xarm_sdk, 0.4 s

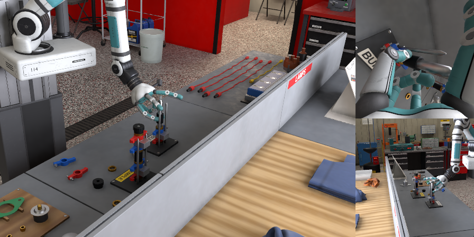R 455 310 954, 73 20 -66, 45 -86 24, 87, tips 0 -23 148, 109 -35 131, 67 93 131, -4 15 146, 20 7 94. Camera 1576 -612 1670, -66 60 -44, 65 75 5
arm.set_servo_cartesian([454.7, 309.5, 953.7, 160.3, -45.6, 41.8])
arm.set_gripper_position(465)
arm.move_thumb(0.0, -23.4, 147.8)
arm.move_index(108.6, -35.2, 131.5)
arm.move_middle(67.1, 92.8, 131.3)
arm.move_ring(-3.6, 15.5, 146.0)
arm.move_little(19.9, 6.9, 93.7)

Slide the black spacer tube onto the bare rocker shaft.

arm.set_servo_cartesian([455.8, 311.4, 944.2, 160.3, -45.6, 42.0])
arm.set_gripper_position(386)
arm.move_thumb(0.0, -16.3, 145.4)
arm.move_index(108.9, -35.4, 132.1)
arm.move_middle(66.8, 92.5, 131.5)
arm.move_ring(-1.9, 2.6, 141.0)
arm.move_little(20.0, 7.0, 94.3)
